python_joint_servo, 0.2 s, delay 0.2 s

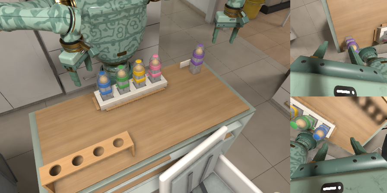R joints 132 51 -105 102 -108 117 -34, 488 -266 242, 0 0 -100, 71 -71 -1, 72. L joints 107 56 -75 91 146 -139 -119, 529 348 225, 1 -1 -100, -46 -89 0, 66. Torso joints 253. Base. Camera 1050 -308 725, -58 30 -76, 46 89 0
right.servo_j([2.309, 0.893, -1.838, 1.786, -1.888, 2.034, -0.600])
right.gripper.move(0.072)
left.servo_j([1.864, 0.976, -1.311, 1.581, 2.556, -2.423, -2.076])
left.gripper.move(0.066)
torso.move(0.253)
base.move(0.000, 0.000, 0.000)

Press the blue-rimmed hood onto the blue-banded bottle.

right.servo_j([2.395, 0.976, -1.914, 1.702, -1.933, 2.118, -0.819])
